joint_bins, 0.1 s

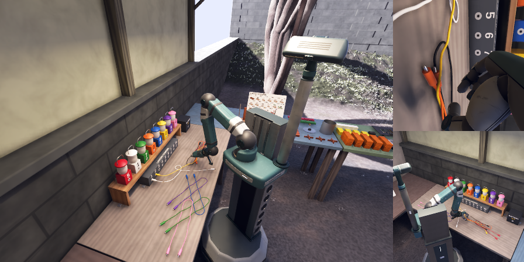R joints 82 58 139 -71 -56, 97 -405 805, -43 -51 -75, 76 -65 0, 11, tips 17 29 106, 18 65 108, 7 44 74. Torso joints 688. Base. Camera 815 560 1752, -51 -70 -51, -82 58 2

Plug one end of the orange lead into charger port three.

125 125 125 141 143 0 128 128 128 128 127 128 128 128 128 128 128 128 128
